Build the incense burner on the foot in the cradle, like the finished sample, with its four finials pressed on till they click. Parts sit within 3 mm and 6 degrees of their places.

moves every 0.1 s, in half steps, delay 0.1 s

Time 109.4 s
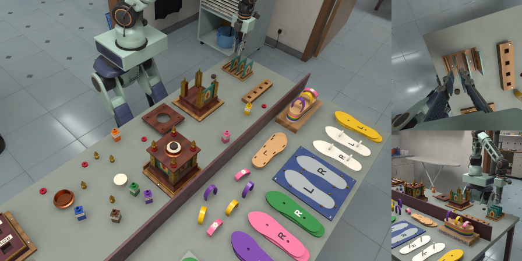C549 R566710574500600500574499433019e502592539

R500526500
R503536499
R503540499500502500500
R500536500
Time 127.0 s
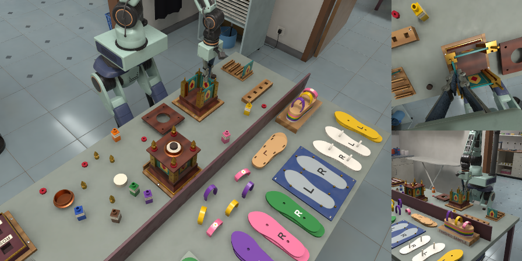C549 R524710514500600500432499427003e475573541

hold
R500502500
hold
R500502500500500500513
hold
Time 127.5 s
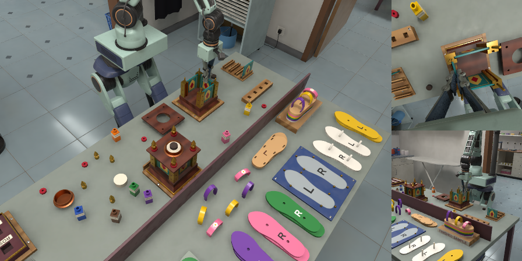C549 R524710514500600500432500427004e475573541

hold
hold
hold
hold
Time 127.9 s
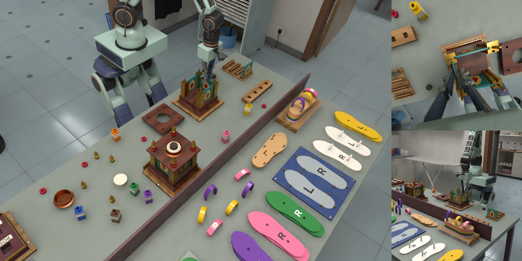C549 R524710514500600500432500427019e475573541

R500480500
R502458501500498500500
R507446507500494500500
R517446515500488500500
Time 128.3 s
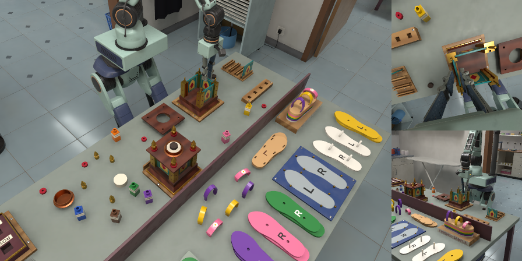C549 R525703514500600500434500425019e470570542

R529458525500476500500
R538476533500468500500
R544492536500466500500
R544500536500466500500
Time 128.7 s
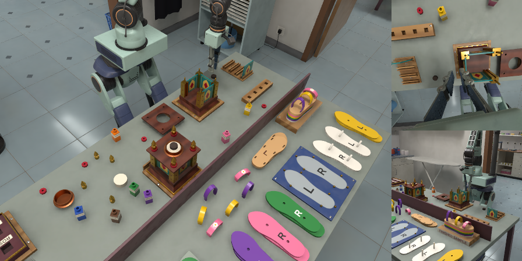C549 R533696521500600499451499413019e469570544

R544502536500464500500
R544506539500464500500
R544508539500464500500
R544510536500466500500
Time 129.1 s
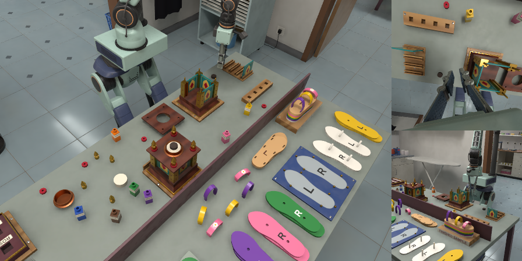C549 R543697529500600499477499403019e476573545

R544512536501466498500
R544512536501466498500
R544512536501466498500
R543514538500466500500
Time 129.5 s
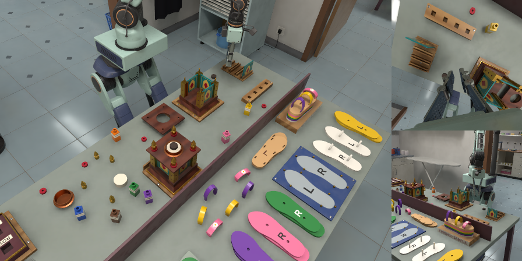C549 R552700537500600499503499400019e483577546

R544514536500464500500
R544514536501464498500
R544514536501464498500e533524511
R544514536500466500500
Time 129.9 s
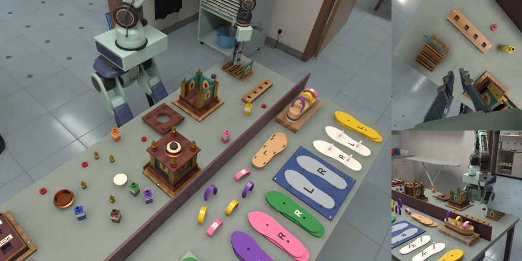C549 R562703545500600499530500405019e491582547

R544514539500466500500
R544514536501466498500
R544514536501464498500
R544514536501464498500
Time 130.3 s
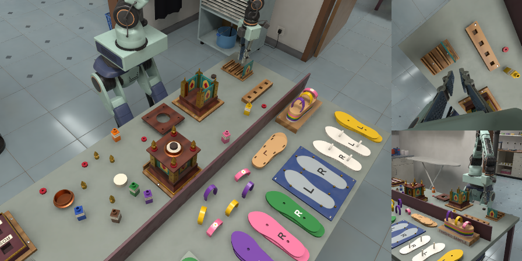C549 R572706553500600499554500416019e498588549

R541514537501468498500
R538514533501470498500
R529514525500476500500
R520512517500484500500
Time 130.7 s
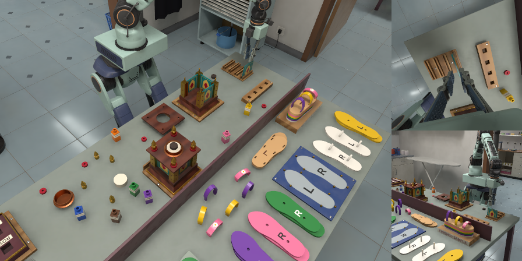C549 R580709560499600500572500430019e505595550

R509506508
R502502501
hold
hold
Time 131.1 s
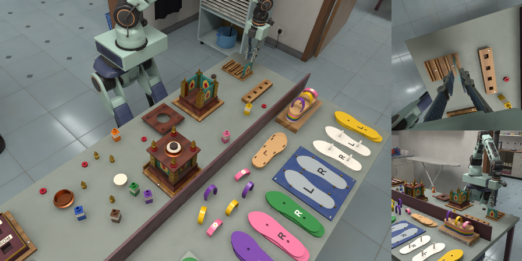C549 R581710561500600500574500432019e506596550

hold
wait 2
R500522500
R501542498
R501550498
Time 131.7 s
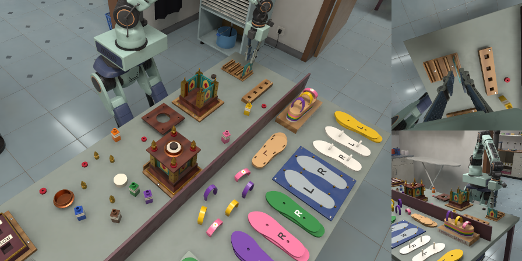C549 R581715561500600500574500432019e507598550

R500542500
R497526501
hold
hold
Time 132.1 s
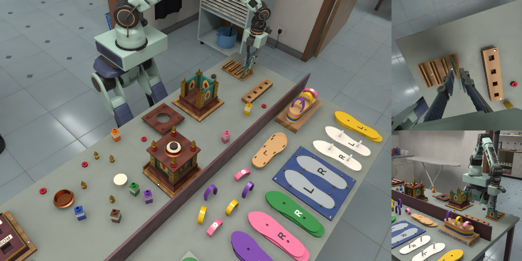C549 R581721561500600500574500432019e510601550

R500498500498500499481
hold
hold
hold
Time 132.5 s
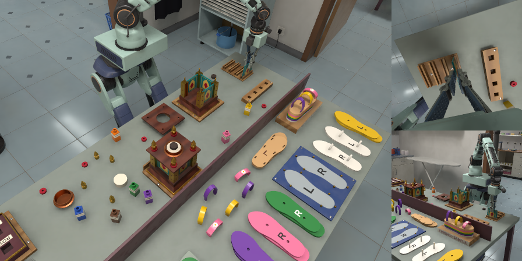C549 R581721561500600499574499432004e509601551

hold
hold
hold
hold
R502484501
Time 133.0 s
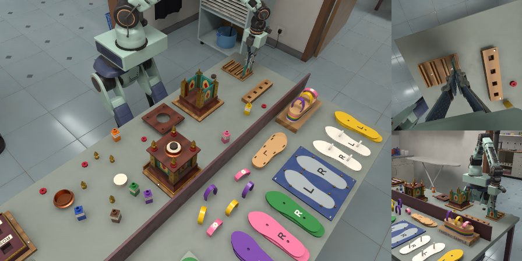C549 R581721561500600499574499432003e509601551

R500464500
R498444496
R491432492502506501500
R476422478502516501500
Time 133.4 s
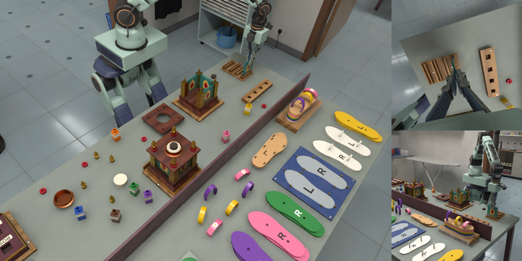C549 R581712560500600499573499432003e505595550

R461418464500524500500
R448428454500530500500
R441442450499536502500
R441458447501536503500
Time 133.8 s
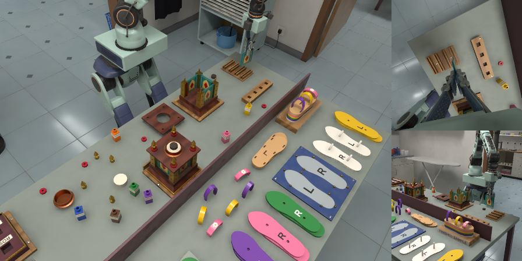C549 R571695552501600500558499419003e492583547

R442464446501536503500
R442468446499536502500
R441470447499538502500
R441474447499538502500
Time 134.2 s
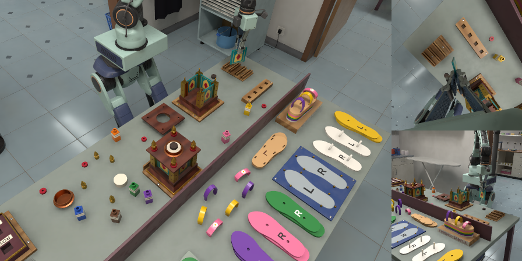C549 R558687540501600500533499406003e479574545

R442476446499536502500
R442478446501536503500
R442478448501536503500
R441480447499536502500
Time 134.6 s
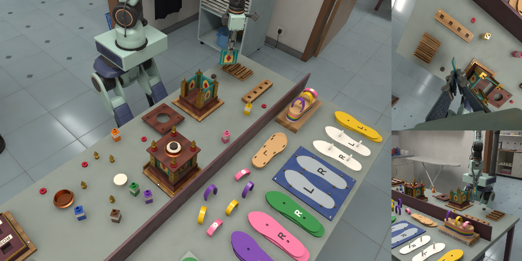C549 R545682529500600500505500400003e468570544

R441482447500536500500
R441484447500538500500
R441484447499538502500
R442486446499536502500
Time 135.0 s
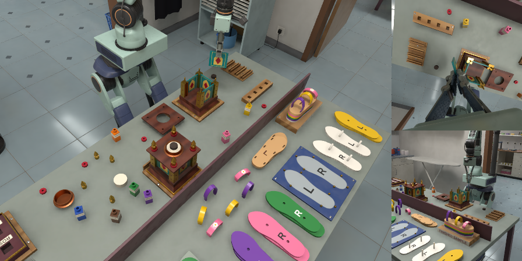C549 R532678517501600500477500403003e457566544

R442488446499536502500
R441494447499538502500
R442498448500536500500
R445506448500534500500
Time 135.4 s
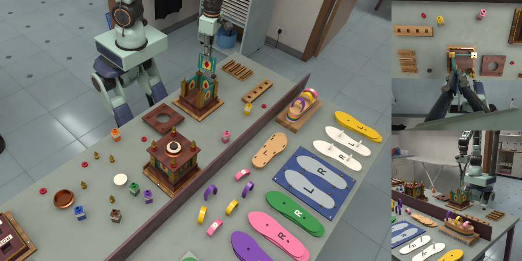C549 R519676505500600500450500413003e450565543

R446514451499532502500
R463524465499524502500
R478528482499514502500
R493518493
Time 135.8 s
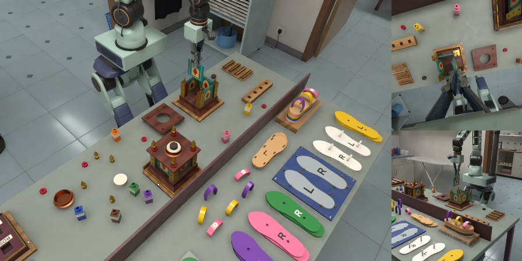C549 R509680496500600500434500425003e449565542

R498506499500502500500
R500500500
hold
hold
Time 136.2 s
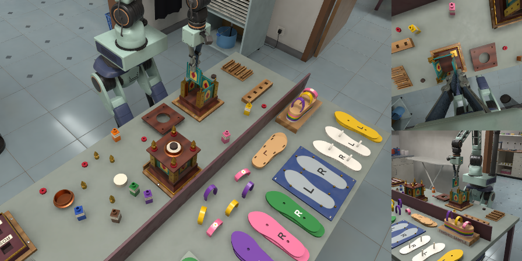C549 R508682496500600500432500426003e450565542

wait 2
R498514499
R497530498500498500500
R498536499
R500532500
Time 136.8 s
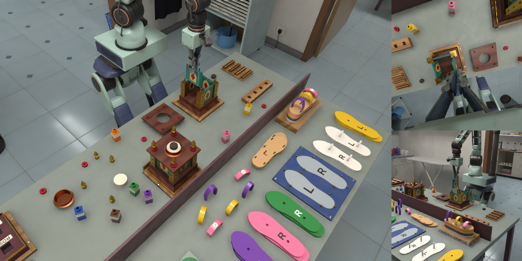C549 R508686496500600500433500426003e452566541

R500526500
R500516500
R500508500
hold
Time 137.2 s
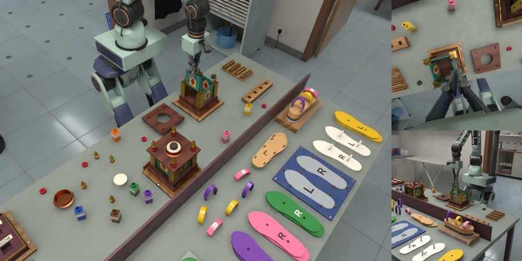C549 R508691496500600500433500426003e455566539

hold
hold
R500516500
R500536500
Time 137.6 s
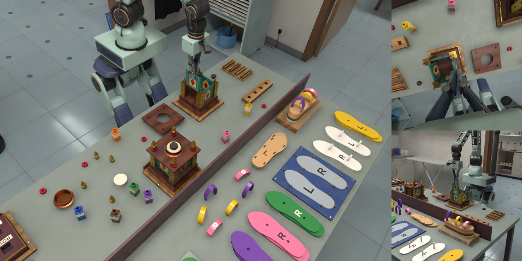C549 R508692496500600500433500426003e456566539

R500550500
R500554500
R500552500e540512489
R500550500
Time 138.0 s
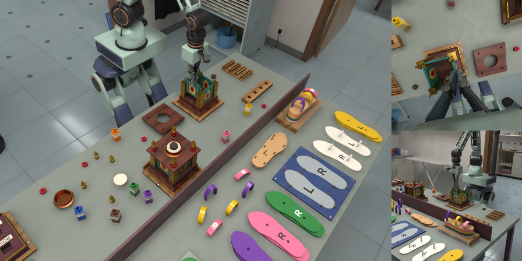C549 R508704496500600500433500426003e464569536

R500538500
R498524499
R498510499
R500502500
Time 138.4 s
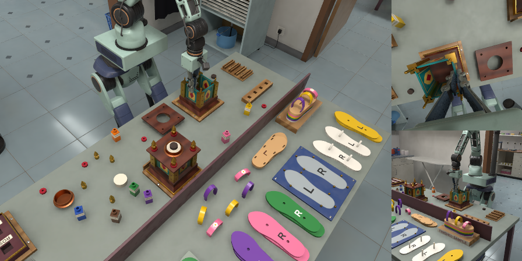C549 R508710496500600500433500426003e468571534

hold
hold
R500500500500500500513
hold
hold
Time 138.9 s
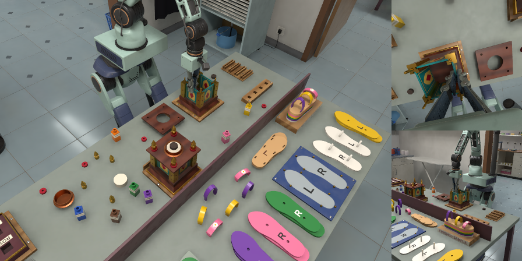C549 R508710496500600500433500426016e468571534

hold
hold
hold
hold
R500482500
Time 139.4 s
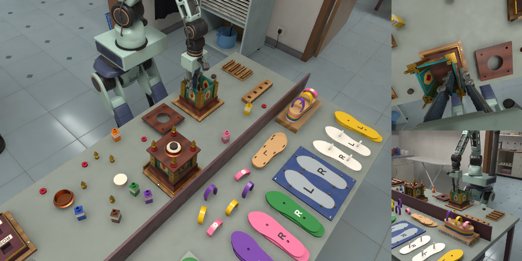C549 R508710496500600500433500426019e468571534

R498460499
R493446496
R484444488500500500540
R464464471500500500540
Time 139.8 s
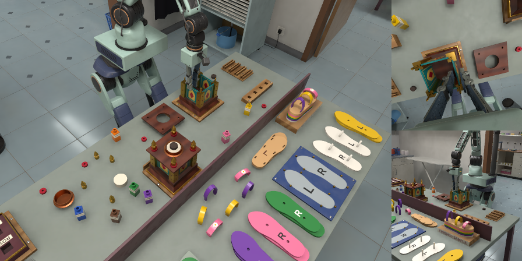C549 R507701495500600500433500426019e460568537

R445490455500500500540
R435516446
R429532443
R428542442
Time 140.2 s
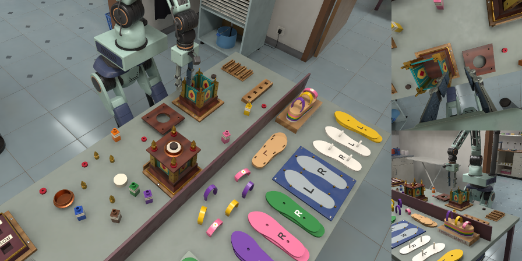C549 R495700485500600500433500426060e458568533

R429546443499502502500
R431548444
R433550445
R437548450
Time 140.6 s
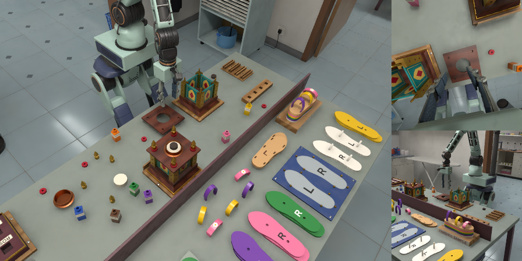C549 R479710473500600500433500426060e461572522

R441546455
R460540469
R480532483
R493518493
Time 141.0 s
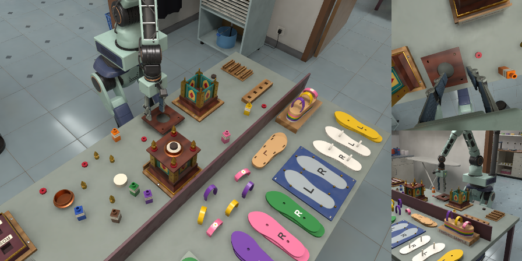C549 R468720465500600500433500426060e462576511

hold
hold
hold
hold
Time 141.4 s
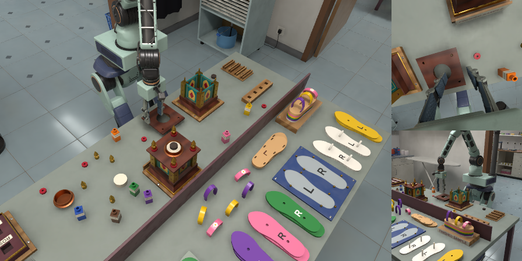C549 R468721464500600500433500426060e462577510

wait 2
R502512501
R504524500
R503536499
R501540498
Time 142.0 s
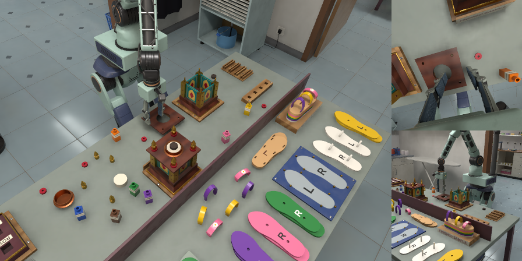C549 R469725464500600500433499426060e463579507

R500534500
R500524500
R502512501
hold
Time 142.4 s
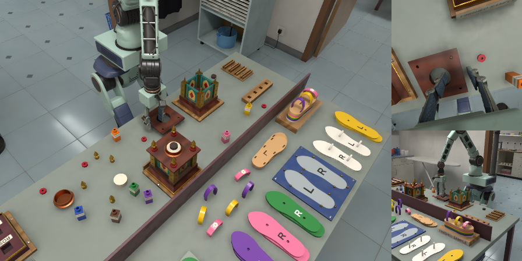C549 R469732464499600500433500426060e465582502

R500500500
R500500500500500500460
R500500500500500500460
R500500500500500500460
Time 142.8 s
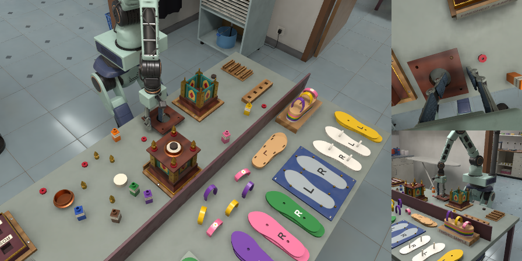C549 R469732464500600500433500426049e465582502

R500500500500500500460
R500500500500500500463
hold
hold
